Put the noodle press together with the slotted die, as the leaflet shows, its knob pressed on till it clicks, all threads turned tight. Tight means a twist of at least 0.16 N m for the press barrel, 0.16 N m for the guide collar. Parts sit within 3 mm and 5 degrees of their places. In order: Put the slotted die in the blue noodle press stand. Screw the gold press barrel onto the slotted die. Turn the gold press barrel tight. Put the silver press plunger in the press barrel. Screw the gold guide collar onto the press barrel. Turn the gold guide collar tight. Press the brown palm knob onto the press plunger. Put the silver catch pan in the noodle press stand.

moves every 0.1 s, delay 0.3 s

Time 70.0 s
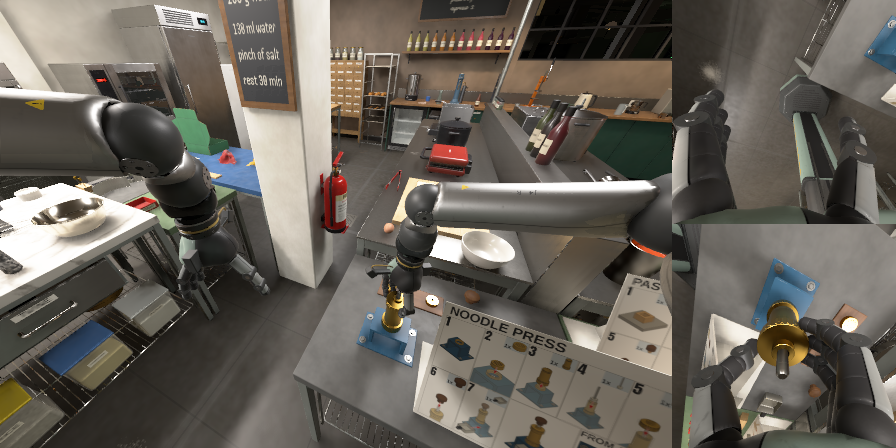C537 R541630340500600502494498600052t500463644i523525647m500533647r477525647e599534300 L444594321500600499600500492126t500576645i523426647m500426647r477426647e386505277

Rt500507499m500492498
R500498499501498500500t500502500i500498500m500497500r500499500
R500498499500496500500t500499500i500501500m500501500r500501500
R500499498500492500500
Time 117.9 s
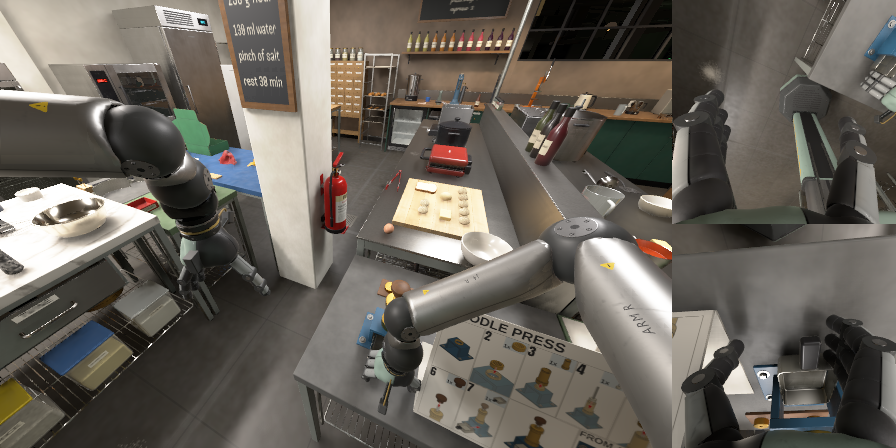C537 R536673312505599514408500539095t500443645i523555647m500556647r477556647e590556307 L444594321500600499600500492126t500576645i523426647m500426647r477426647e386505278

R505500510e509507497
R504500507
R503499504
hold
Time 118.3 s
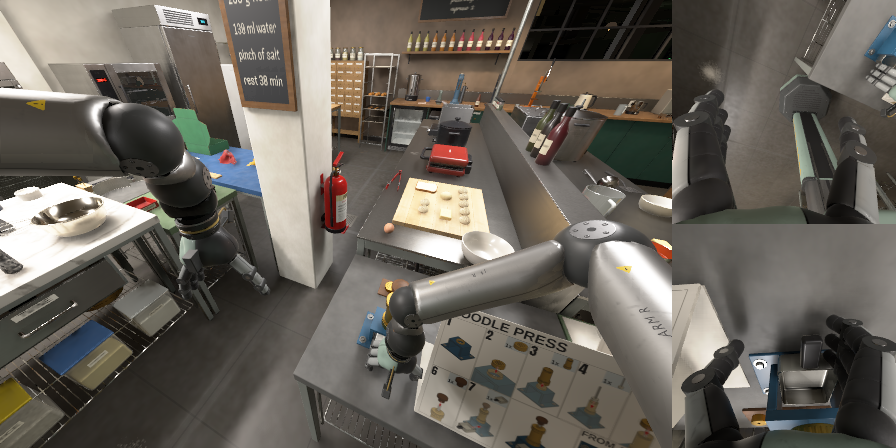C537 R539672317505599513408500539095t500443645i523555647m500556647r477556647e595557305 L444594321500600499600500492126t500576645i523426647m500426647r477426647e387504277

hold
hold
R498493493
R495484486r500499499
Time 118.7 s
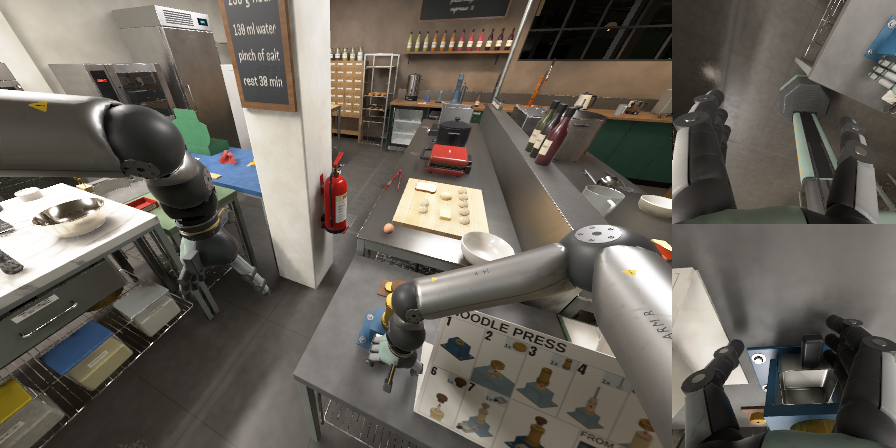C537 R540672319505599513408500539095t500443645i523555647m500556647r477556647e596558305 L444594321500600499600500492126t500576645i523426647m500426647r477426647e387505278

R492469480
R490457478
R491451478r500501500e495466499
R493453481e496465497
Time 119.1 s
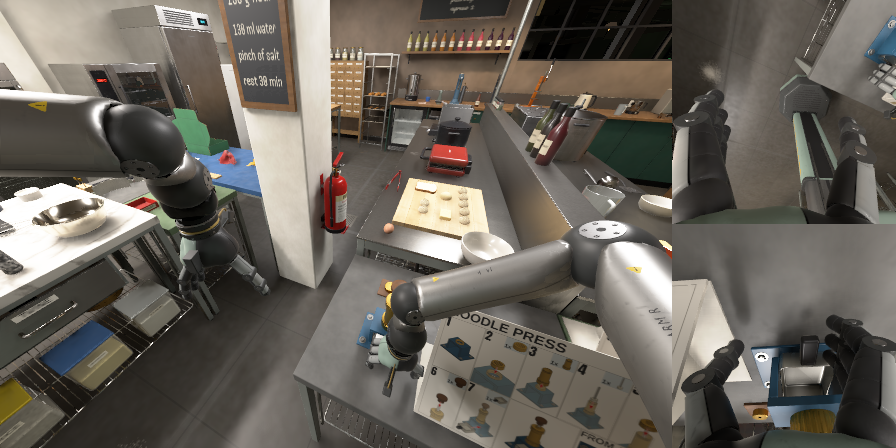C537 R537663313505599514408499539095t500443645i523555647m500556647r477555646e595554305 L444594321500600499600500492126t500576645i523426647m500426647r477426647e386505277

R494462486e498471496
R497475490
R498486494
hold
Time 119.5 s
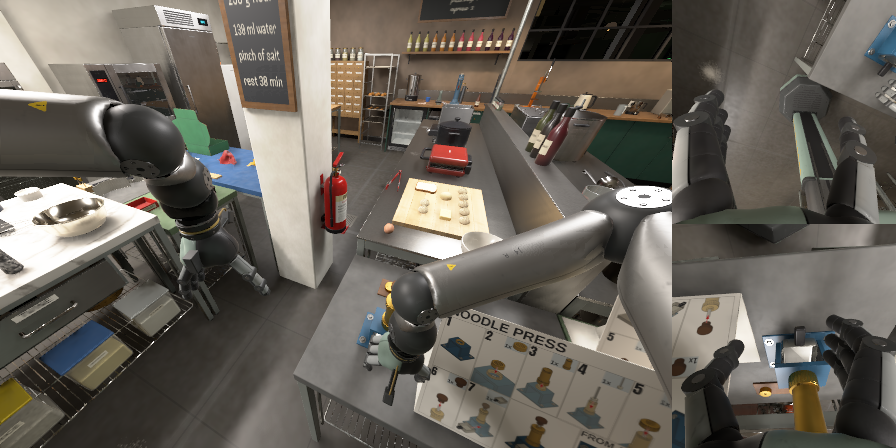C537 R534644306505599514408499539095t500443645i523555647m500556647r477556646e594539304 L444594321500600499600500492126t500576645i523426647m500426647r477426647e387504278

hold
hold
hold
hold
